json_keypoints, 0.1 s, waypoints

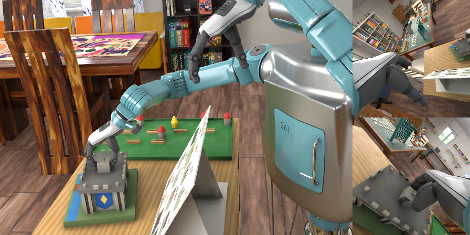R 607 -303 121, 6 -4 -100, 92 -38 8, 31, tips 15 22 124, 22 68 125, 4 69 125. L 433 99 475, 0 0 -100, -100 0 0, 96, tips 15 12 123, 21 -106 124, 4 -106 125. Base. Camera 859 812 734, -38 -84 -40, -89 44 -8
{"right": {"points": [598.9, -297.7, 240.2, 583.0, -292.8, 118.6, 630.3, -312.6, 122.5], "thumb": [15.2, 21.9, 124.1], "index": [21.6, 68.2, 125.2], "middle": [3.9, 68.5, 125.4]}, "left": {"points": [433.6, 98.4, 594.5, 375.4, 98.5, 474.6, 491.4, 98.5, 474.4], "thumb": [15.2, 12.0, 123.1], "index": [21.2, -105.7, 124.2], "middle": [4.1, -106.2, 125.3]}, "base": [0.0, 0.0, 0.000]}

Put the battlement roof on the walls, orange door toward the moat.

{"right": {"points": [606.1, -301.0, 236.8, 590.8, -295.5, 116.5, 624.5, -309.6, 117.1], "thumb": [16.0, 34.5, 121.7], "index": [21.3, 61.0, 123.5], "middle": [4.7, 64.3, 124.4]}, "left": {"points": [433.4, 98.5, 594.9, 375.4, 98.5, 474.9, 491.4, 98.5, 474.9]}, "base": [-0.1, -0.2, 0.000]}
